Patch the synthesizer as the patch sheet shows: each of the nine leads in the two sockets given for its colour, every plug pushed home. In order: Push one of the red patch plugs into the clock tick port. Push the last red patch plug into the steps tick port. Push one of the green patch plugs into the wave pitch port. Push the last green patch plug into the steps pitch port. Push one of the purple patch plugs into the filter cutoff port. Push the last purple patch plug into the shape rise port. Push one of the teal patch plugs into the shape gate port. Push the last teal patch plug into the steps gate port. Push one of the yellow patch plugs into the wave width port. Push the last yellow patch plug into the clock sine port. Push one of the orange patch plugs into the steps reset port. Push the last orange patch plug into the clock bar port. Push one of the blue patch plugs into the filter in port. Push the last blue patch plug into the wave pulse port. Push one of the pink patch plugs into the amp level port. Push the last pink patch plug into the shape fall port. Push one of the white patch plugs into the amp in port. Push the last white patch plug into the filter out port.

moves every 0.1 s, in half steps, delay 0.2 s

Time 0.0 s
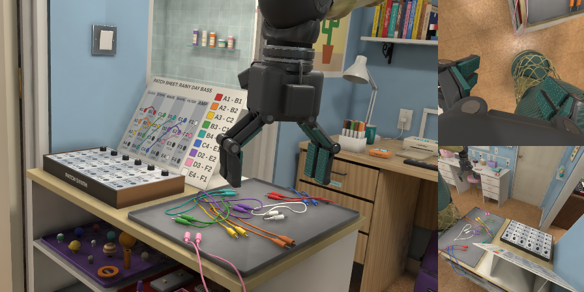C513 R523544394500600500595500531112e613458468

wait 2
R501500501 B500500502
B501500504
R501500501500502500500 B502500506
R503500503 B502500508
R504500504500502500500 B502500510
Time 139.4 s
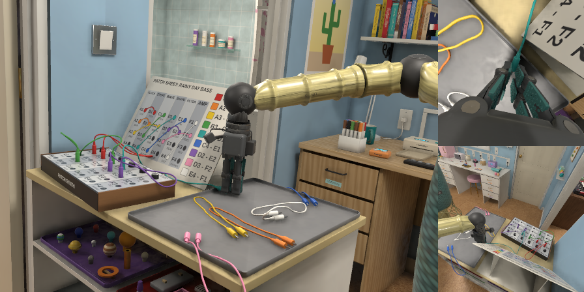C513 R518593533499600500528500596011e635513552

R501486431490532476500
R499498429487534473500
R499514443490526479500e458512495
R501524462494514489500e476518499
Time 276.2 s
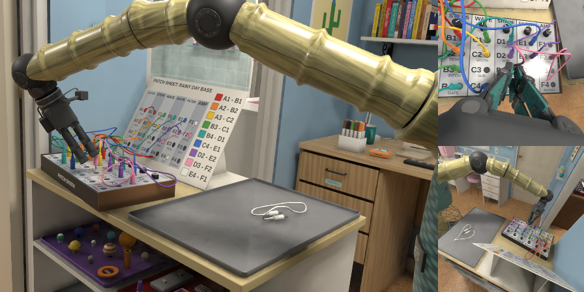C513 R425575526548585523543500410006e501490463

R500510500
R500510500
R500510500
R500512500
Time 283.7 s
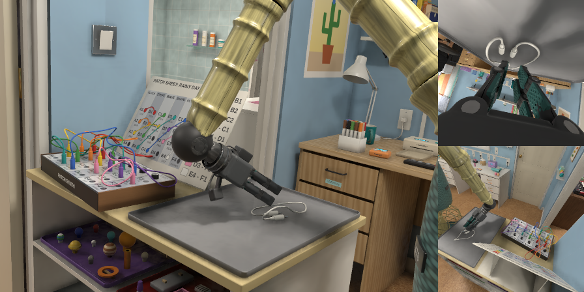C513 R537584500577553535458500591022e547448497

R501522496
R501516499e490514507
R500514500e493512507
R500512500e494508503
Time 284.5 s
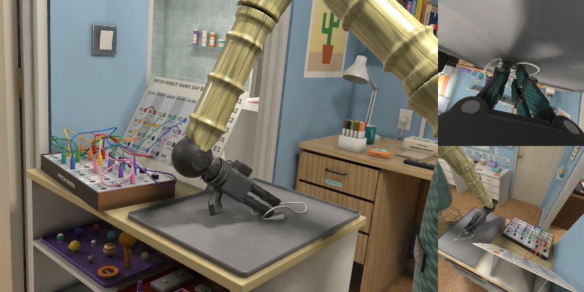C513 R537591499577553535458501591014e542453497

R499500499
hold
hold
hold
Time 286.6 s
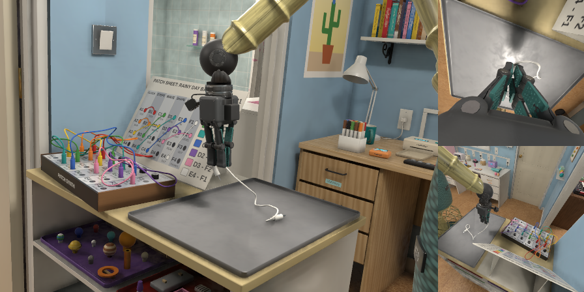C513 R506568505505600496569499572006e591429502

R425500505540554522500e395476358
R422500508541550518500e381492350
R411502511540548514500e368516357
R398504515540548511500e364542376
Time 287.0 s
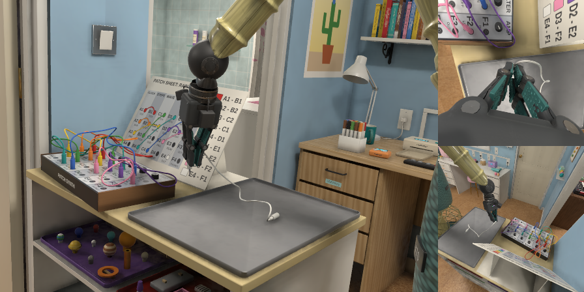C513 R490567507491596526593499537005e574421476

R401518518533538507500
R417534517521522504500
R448536511510508501500
R476532505
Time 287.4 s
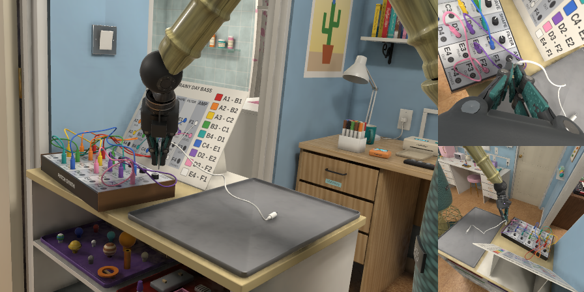C513 R470570511497586551600500507005e548428452

R493520501
hold
hold
hold
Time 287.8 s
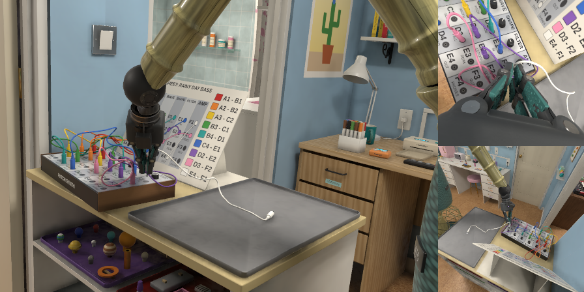C513 R465575512497585553600500505005e537435448

hold
hold
R500510497503500500500
R500516497
R499512496503500500500
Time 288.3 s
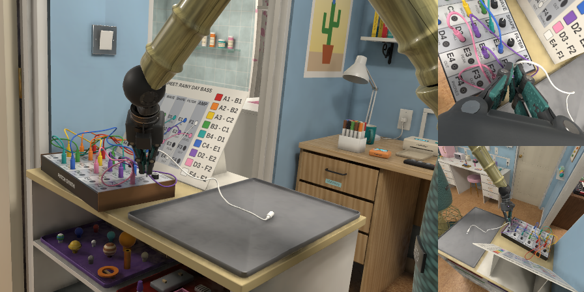C513 R465575512497585553600500505005e537435447

R500502494501500499500
hold
hold
hold
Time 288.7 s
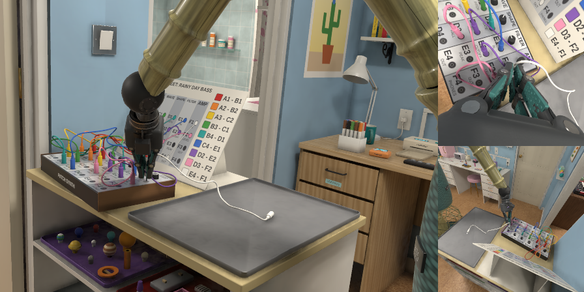C513 R465577511498584554600499505005e534437444

hold
R499498499
R496500499503500500500
R496504499
R499510499
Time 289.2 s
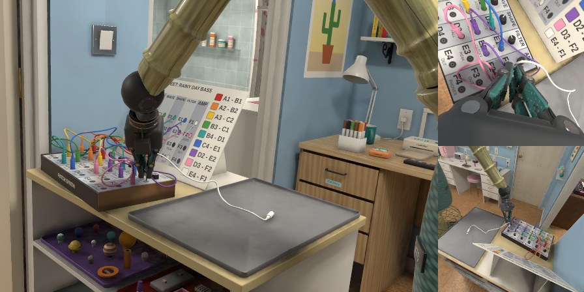C513 R464577511498584554600499505005e534437444

R501512499
R501514499
R500514500e493506507
R500516500e493506510
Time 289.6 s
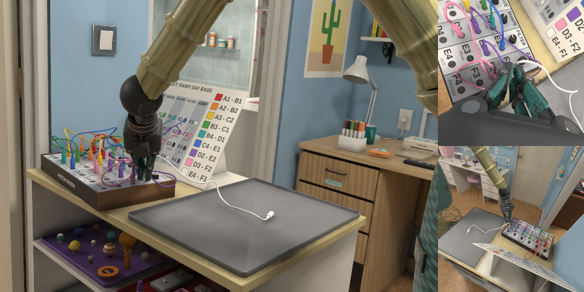C513 R464579511498583556600499505005e532438442

R500516500e493506507
R500518500
R500522500
R500526500
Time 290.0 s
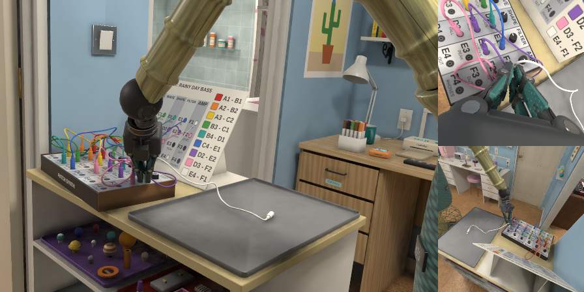C513 R464580511498582557600499505005e531439442

R500526500
R500528500
R500532500
R499504501499500499500
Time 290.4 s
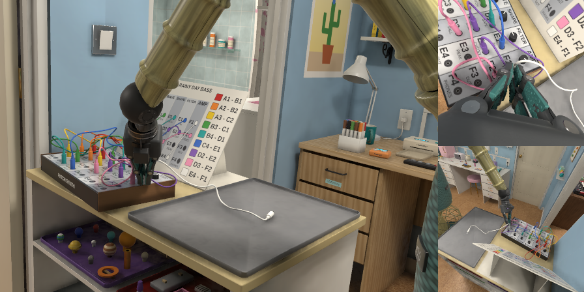C513 R464581511497582558600500505005e529440439

R499504501496500499500
hold
hold
hold
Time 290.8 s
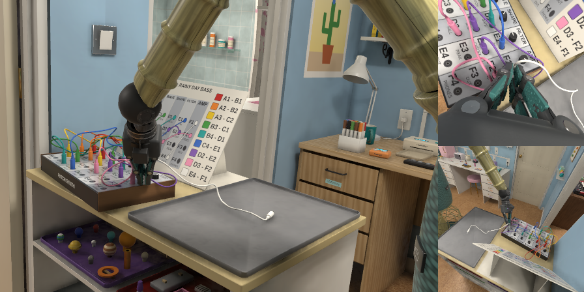C513 R464581511498582558600499504005e529440439

hold
R500500500500500500500
hold
hold
hold
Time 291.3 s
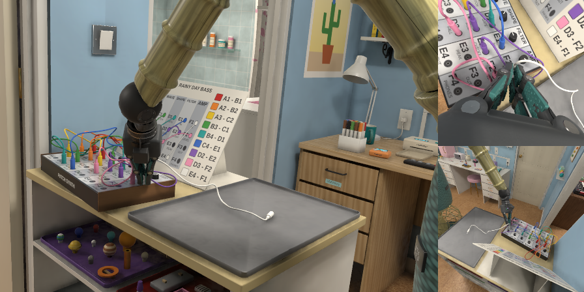C513 R464581511498582558600499504005e530440439

R500500500500500500510
R500500500500500500506
hold
hold
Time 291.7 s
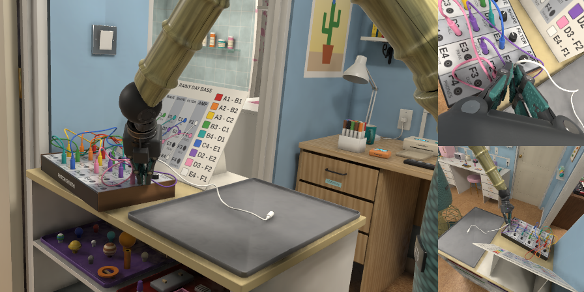C513 R464581511498582557600499504012e530440439

R500498497
R500484486496500499500
R501464473494500500500
R504440462
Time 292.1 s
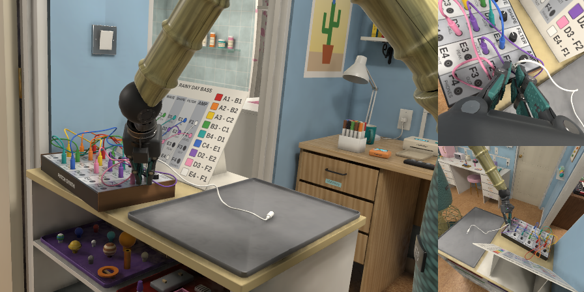C513 R464581511498582557600499504012e530440439

R505428452e551456485
R504422448e558456487
R509424456e558458487
R517434469e554464491
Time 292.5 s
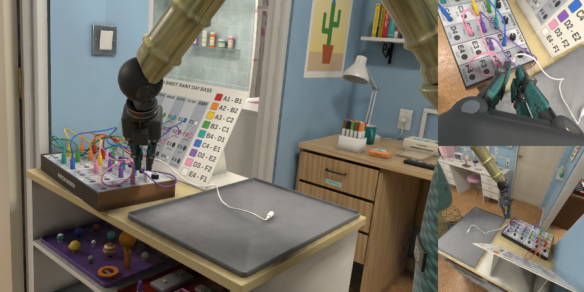C513 R465568502498583556600500505012e539432438

R521444481
R514468491
hold
R500502500
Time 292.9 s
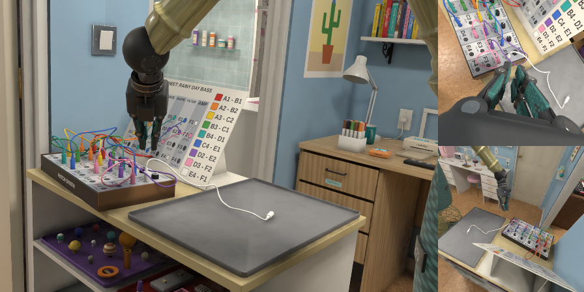C513 R468554496498583555600500505012e550424436

hold
R504498499500498500510
R521496498493490499500
R544494498486478497500
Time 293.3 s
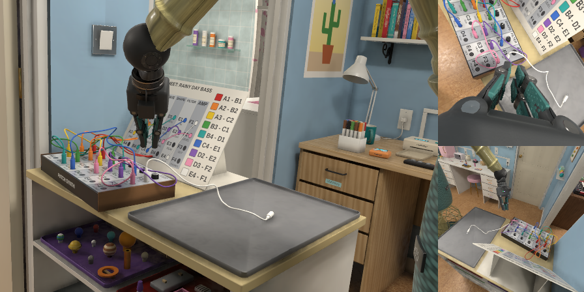C513 R468554496498583555600499505012e552423435

R568498499474460495500e590460580
R583508498465444491500e609464606
R579514499463438486500e606480629
R572518503464438482500e595498643
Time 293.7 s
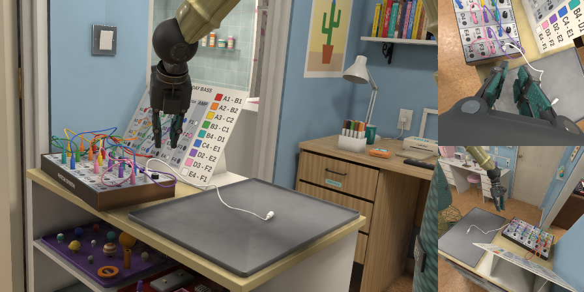C513 R479554495490590542596498527022e563418445

R565518508466438478500e578516643
R559516508467438474500e561528632
R552514506473440471500e542540623
R550514506476438468500e527550618
